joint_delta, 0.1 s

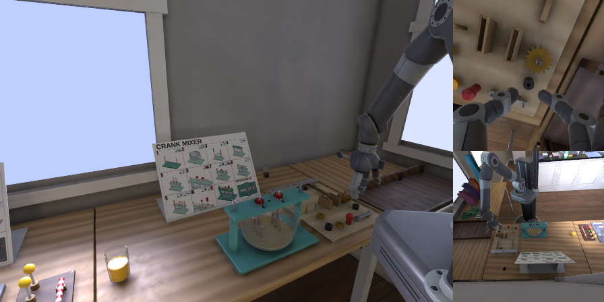R joints 5 36 6 109 -17 41 36, 574 1 882, -1 0 -100, 74 -67 -1, 31, tips 0 -28 176, 30 123 158, 0 26 178, -30 124 157. Torso joints 782. Base. Camera -318 446 1342, 94 8 -32, 9 -100 1

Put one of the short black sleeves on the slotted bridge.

R498506497502501486506501t500500500i500502498m500500500r500500500 B500500500
